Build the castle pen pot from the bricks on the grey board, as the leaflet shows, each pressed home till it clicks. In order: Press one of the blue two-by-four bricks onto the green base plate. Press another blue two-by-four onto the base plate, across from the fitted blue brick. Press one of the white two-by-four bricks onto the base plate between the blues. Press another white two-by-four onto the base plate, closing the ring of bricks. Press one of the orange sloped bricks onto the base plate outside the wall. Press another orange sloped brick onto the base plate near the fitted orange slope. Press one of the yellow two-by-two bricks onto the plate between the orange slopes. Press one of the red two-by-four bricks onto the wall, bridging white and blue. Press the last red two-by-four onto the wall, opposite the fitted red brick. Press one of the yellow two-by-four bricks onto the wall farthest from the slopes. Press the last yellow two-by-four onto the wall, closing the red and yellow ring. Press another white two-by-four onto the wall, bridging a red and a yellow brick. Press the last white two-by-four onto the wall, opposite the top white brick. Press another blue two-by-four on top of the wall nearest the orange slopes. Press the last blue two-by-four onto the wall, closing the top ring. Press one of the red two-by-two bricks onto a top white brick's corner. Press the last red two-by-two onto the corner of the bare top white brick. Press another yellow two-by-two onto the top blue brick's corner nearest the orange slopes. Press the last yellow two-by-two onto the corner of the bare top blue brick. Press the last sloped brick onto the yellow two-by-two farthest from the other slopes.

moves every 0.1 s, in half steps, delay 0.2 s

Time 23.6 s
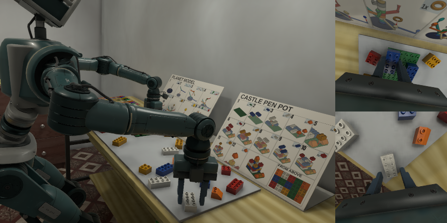C515 R523606398499600499600501501048e457536367 L487605557500600500554500416030e417536583

L500528500
L500538500
L498546499501500498500
L497542500500500500500
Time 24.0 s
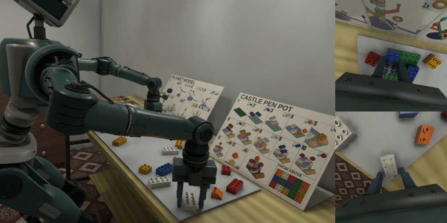C515 R523607398500600500600500501048e457536367 L487606557501600500554500416030e417537582

L497540500499500502500
L497522500
L498506499e499494502
L498500499
hold
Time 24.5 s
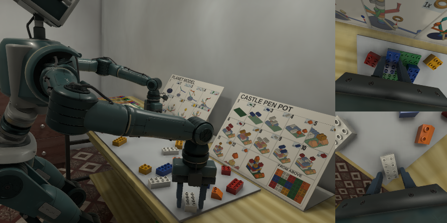C515 R523608398499600500600501501048e457536367 L487606557501600500554500416030e417536583

L498500499500500500500
hold
hold
R500500500500500500460 L500500500500500500518
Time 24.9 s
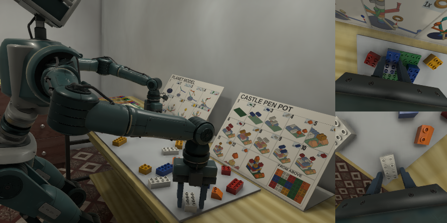C515 R523607398499600500600501501048e457536367 L487606557501600500554500416030e417536583

R500500500500500500460
R500500500500500500460
R500502500500500500464
hold
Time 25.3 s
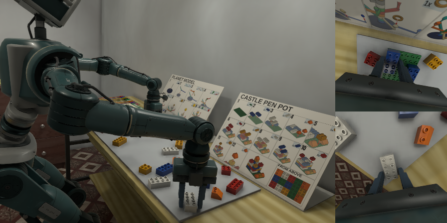C515 R523607398499600500600501501032e457536367 L487606557501600500554500416046e417536583

hold
R500498500 L500498500
R497482503 L500484500
R497464510 L500464500
R491450531500496500500 L499442502500502500500
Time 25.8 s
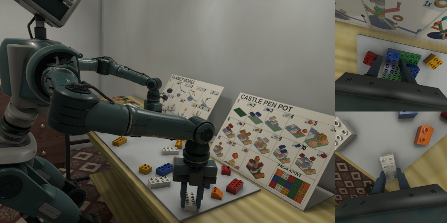C515 R523605398499600500600501501030e456536367 L487604557501600500554500416048e417535583

R483448556500494503500 L497426503500504500500
R475462580500492503500 L491412505500510500500
R471480597500490500500 L482406509499518502500e484446513
R466494606500488500500 L469408516500532503500
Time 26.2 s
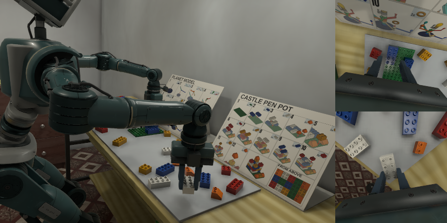C515 R520596409499600500600501505030e458535368 L486590558501600500551500414048e415528585

R466500606502488501500 L456418523502544501500
R468500607502488501500 L443442529500556500500
R466500609501488498500 L434464534500566500500
R468500607500488500500e558478549 L433486536500570500500
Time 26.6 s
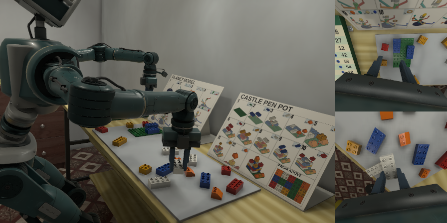C515 R512595435499600499599501515030e467532373 L475572564500600501515501401048e407519591

R469500606502488501500e563472559 L433496536500570500500e466500526
R469500606502488501500e563470566 L433502536499570502500e436504536
R469500606501488498500e561476574 L430502536499570502500
R468500607501488498500e559476586 L429500538500570500500
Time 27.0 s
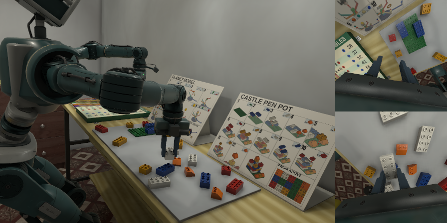C515 R505595457499600499597501524030e481527386 L460571571500600500464500407048e393519600

R466500606502488501500e554480592 L433500536500570500500
R467500605502488501500e548484597 L439504531502562501500
R469500606502488501500e541486599 L447506527502554501500
R469500606501488498500e533488606 L458508523499544502500
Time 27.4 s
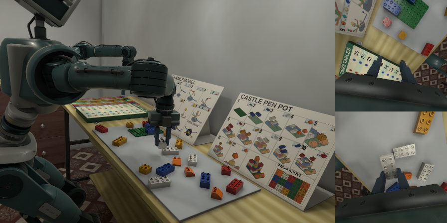C515 R499595478499600499595501531030e493522405 L448571578500600501428501431048e378521606

R468498607501490498500e525490610 L468510518499534502500
R468500607500490500500e518496609 L480512509500520500500
R468500607502488501500e509496607 L491512505500510500500
R467500605502488501500 L496510502
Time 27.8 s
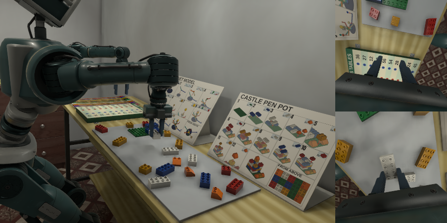C515 R492595501500600499592501539030e499520429 L441573582500600500412500452048e370523608

R469500606501488498500
R467500605501488498500
R469500603503488500500
R472502593502490501500
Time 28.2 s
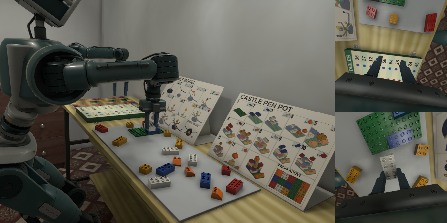C515 R484595526500600499588501548030e498521452 L440574582500600500412500453048e369523608

R477504576500492500500
R484506559501494498500
R489510542501494498500
R493512525
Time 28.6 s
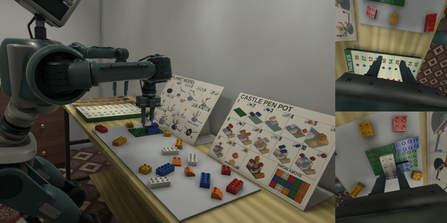C515 R480596540499600499585501553030e492524469 L440574582500600500412500453048e369523608

R497512510
R500508503
R502506501
hold
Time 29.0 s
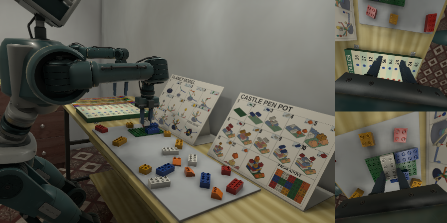C515 R479599544500600500584501554030e491525472 L440574582500600500412500453048e369523608

hold
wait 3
R501504498
R501510496
R501516496
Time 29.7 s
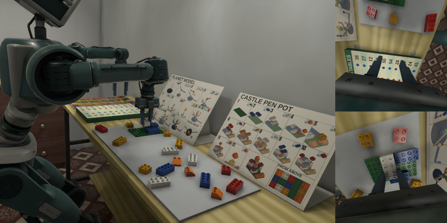C515 R479599544500600500584500554030e491526472 L440574582500600500412500453048e369523608

R501518498
R504518501
R506518499
R503516500
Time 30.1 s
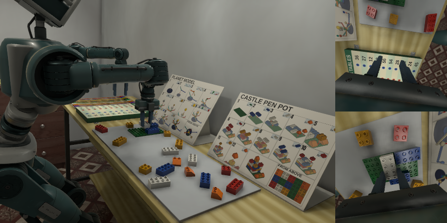C515 R479602543500600499584501554030e491528472 L440574582500600500412500453048e369523608

R503514500
R500518500
R498526499498498499500
R498536499494498498500
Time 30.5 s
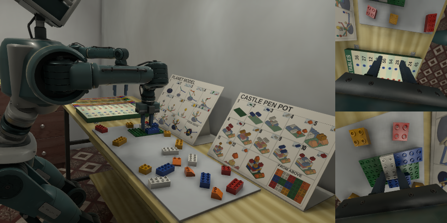C515 R480605544500600500584500554030e491529472 L440574582500600500412500453048e369523608

R498544499
R500542497496500499500
R500540497499500502500
R500522497
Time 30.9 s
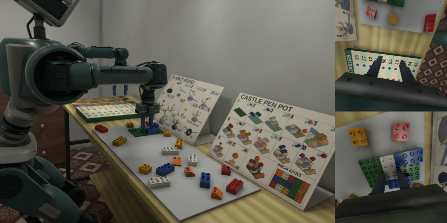C515 R480606544500600499584500554030e491530473 L440574582500600500412500453048e369523608

R498504499502500501500
R498500499
hold
hold
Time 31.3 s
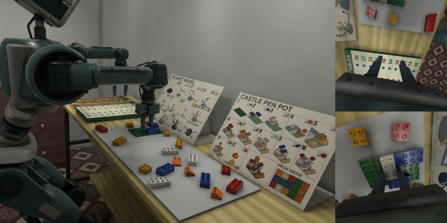C515 R480606544500600499584500554030e491530472 L440574582500600500412500453048e369523608

hold
R498500499499500502518
hold
R500500500500500500500
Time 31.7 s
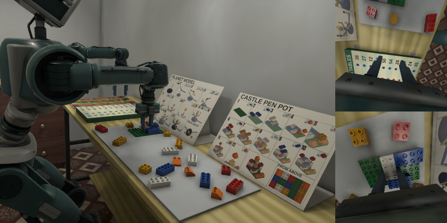C515 R480606543500600500584501554032e491530472 L440574582500600500412500453048e369523608

hold
R500498500
R500482500e500486500
R503466497e502476494
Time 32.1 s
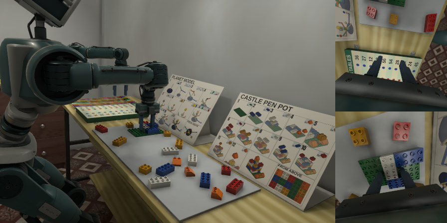C515 R480605543499600499584501554048e491530472 L440574582500600500412500453048e369523608

R518462478500506500500e511472473
R535468454500514500500
R549480432502520501500
R557492423500522500500
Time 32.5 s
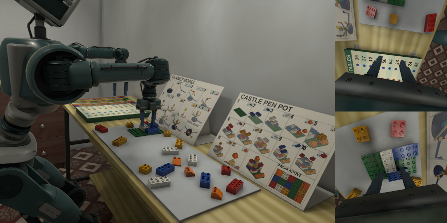C515 R483599538500600500587500550048e493524467 L440574582500600500412500453048e369523608

R561498418499522502500
R561500418499522502500
R559502417500524500500
R560500415498524499500
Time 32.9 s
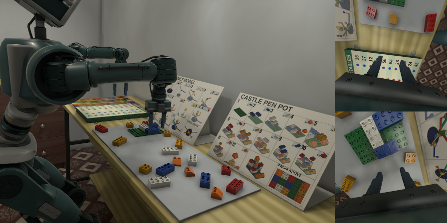C515 R496597521499600500594501535048e498523449 L440574582500600500412500453048e369523608

R561500418498522499500e502492427
R564500418500522500500
R561500418499524502500
R559500417499524502500
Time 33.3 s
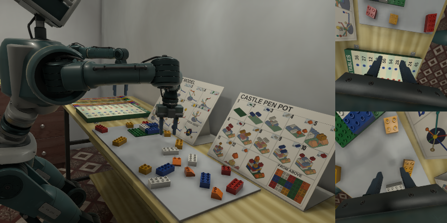C515 R509597503499600500598501519048e499522431 L440574582500600500412500453048e369524608

R562502416498524499500
R559502420498522499500
R554502426500520500500
R547506435500518500500
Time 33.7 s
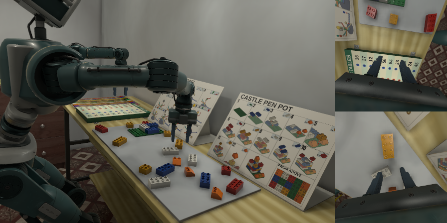C515 R523598484499600500600501499048e497524417 L440574582500600500412500453048e369523608

R538510449498514499500e491500473
R528514461498510499500
R518516478500506500500
R508518491500504500500
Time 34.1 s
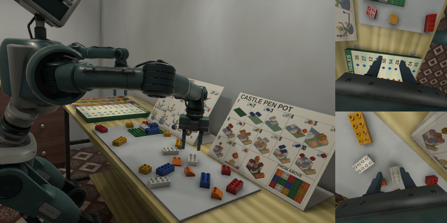C515 R531600473499600500599501489048e495525411 L440574582500600500412500453048e369523608

R501510498
hold
R500500500
hold
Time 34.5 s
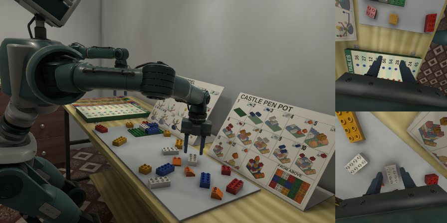C515 R531602473499600500599501488048e495526411 L440574582500600500412500453048e369523608

R500502500
R500516500
R500530500
R500530500
R499520502
hold
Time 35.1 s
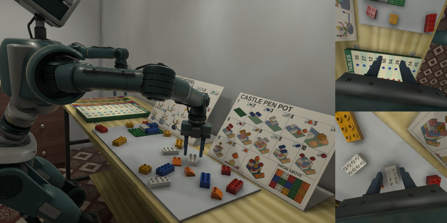C515 R531606473499600500599501488048e496527411 L440574582500600500412500453048e369523608

R500502500
hold
hold
R500500500500500500460
R500500500500500500460
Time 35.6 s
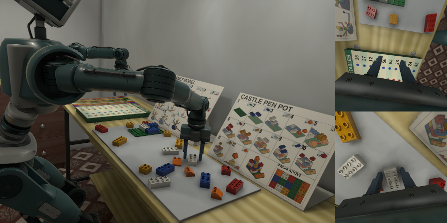C515 R531608473499600500599501488048e496528411 L440574582500600500412500453048e369523608

R500500500500500500460
R500500500500500500462
hold
hold
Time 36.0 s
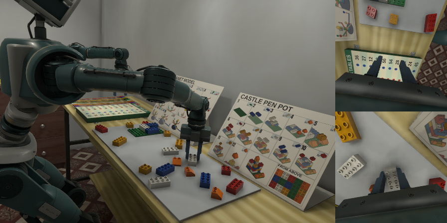C515 R531608473499600500599501488030e496528411 L440574582500600500412500453048e369523608

R500498500
R497482503
R495464509500498500500
R487452528500492500500
R477450548499488502500
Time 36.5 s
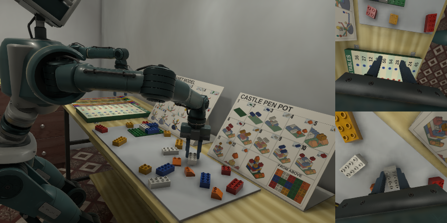C515 R530603474499600500599501489030e495527411 L440574582500600500412500453048e369523608

R466462571499482502500
R460478586500478500500e514482562
R456492593500478500500
R454496596500478500500
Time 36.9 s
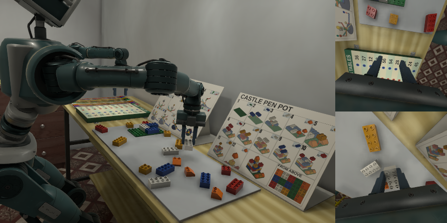C515 R523596490499600499600501504030e498523420 L440574582500600500412500453048e369523608

R455500595500478500500
R454500596503476500500
R455500595503476500500
R455502595500476500500
